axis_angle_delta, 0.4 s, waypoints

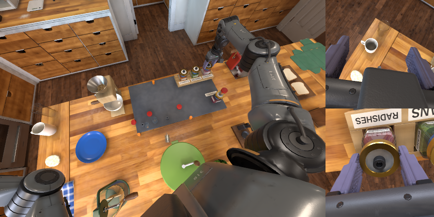R 453 -695 1030, 0 0 -100, 34 94 0, 58. L 685 472 1422, 71 0 -70, 0 -100 0, 94. Base. Head -39 69. Camera 203 -35 1688, 28 -23 -93, -63 -77 0

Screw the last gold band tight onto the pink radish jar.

right position: 0.0 0.0 0.0; rotation: 0.00 0.00 -1.00 46.5; gripper: 5.2
left position: 0.0 0.0 0.1
base: 0.0 0.0 0.0
